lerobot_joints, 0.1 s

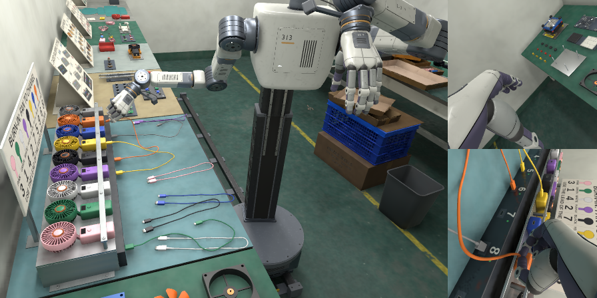R joints -42 4 84 95 84 -51 -116, -2 -716 100, 3 -75 -66, 100 6 -3, 0, tips 17 38 106, 20 49 107, 7 45 63, -10 43 56, -22 41 51. L joints 104 12 -74 81 66 -97 64, 607 -14 498, 0 0 -100, -100 0 0, 96, tips 15 12 123, 21 -106 124, 4 -106 125, -13 -107 122, -28 -104 102. Torso joints 792. Base. Camera 1285 -321 791, -84 6 -54, 4 100 5
{"right_j1.pos": -42.3, "right_j2.pos": 4.3, "right_j3.pos": 84.2, "right_j4.pos": 94.9, "right_j5.pos": 84.1, "right_j6.pos": -50.5, "right_j7.pos": -115.6, "right_grip.pos": 0, "right_thumb_x.pos": 16.7, "right_thumb_y.pos": 37.6, "right_thumb_z.pos": 106.3, "right_index_x.pos": 19.6, "right_index_y.pos": 48.7, "right_index_z.pos": 106.9, "right_middle_x.pos": 6.7, "right_middle_y.pos": 44.7, "right_middle_z.pos": 62.8, "right_ring_x.pos": -10.1, "right_ring_y.pos": 43.0, "right_ring_z.pos": 56.3, "right_little_x.pos": -21.7, "right_little_y.pos": 41.4, "right_little_z.pos": 51.1, "left_j1.pos": 103.6, "left_j2.pos": 12.3, "left_j3.pos": -73.8, "left_j4.pos": 81.2, "left_j5.pos": 65.6, "left_j6.pos": -96.5, "left_j7.pos": 64.3, "left_grip.pos": 100, "left_thumb_x.pos": 15.1, "left_thumb_y.pos": 12.0, "left_thumb_z.pos": 123.1, "left_index_x.pos": 21.1, "left_index_y.pos": -105.7, "left_index_z.pos": 124.2, "left_middle_x.pos": 4.0, "left_middle_y.pos": -106.2, "left_middle_z.pos": 125.3, "left_ring_x.pos": -12.5, "left_ring_y.pos": -106.9, "left_ring_z.pos": 121.6, "left_little_x.pos": -28.1, "left_little_y.pos": -104.4, "left_little_z.pos": 102.2, "t1.pos": 792.4, "forward.pos": 0.0, "left.pos": 0.0, "turn_left.pos": 0.0}

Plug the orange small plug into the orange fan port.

{"right_j1.pos": -44.5, "right_j2.pos": 7.3, "right_j3.pos": 82.9, "right_j4.pos": 93.6, "right_j5.pos": 82.2, "right_j6.pos": -53.0, "right_j7.pos": -109.3, "right_grip.pos": 0, "right_thumb_x.pos": 18.4, "right_thumb_y.pos": 48.1, "right_thumb_z.pos": 100.6, "right_index_x.pos": 21.4, "right_index_y.pos": 40.2, "right_index_z.pos": 101.5, "right_middle_x.pos": 6.6, "right_middle_y.pos": 44.7, "right_middle_z.pos": 63.2, "right_ring_x.pos": -10.6, "right_ring_y.pos": 42.7, "right_ring_z.pos": 56.7, "right_little_x.pos": -22.0, "right_little_y.pos": 41.4, "right_little_z.pos": 50.9, "left_j1.pos": 103.6, "left_j2.pos": 12.0, "left_j3.pos": -73.9, "left_j4.pos": 80.8, "left_j5.pos": 65.6, "left_j6.pos": -96.5, "left_j7.pos": 64.2, "left_grip.pos": 100, "left_thumb_x.pos": 15.1, "left_thumb_y.pos": 12.0, "left_thumb_z.pos": 123.1, "left_index_x.pos": 21.1, "left_index_y.pos": -105.7, "left_index_z.pos": 124.2, "left_middle_x.pos": 4.0, "left_middle_y.pos": -106.2, "left_middle_z.pos": 125.3, "left_ring_x.pos": -12.5, "left_ring_y.pos": -106.9, "left_ring_z.pos": 121.6, "left_little_x.pos": -28.1, "left_little_y.pos": -104.4, "left_little_z.pos": 102.2, "t1.pos": 792.5, "forward.pos": -0.1, "left.pos": 0.0, "turn_left.pos": 0.0}
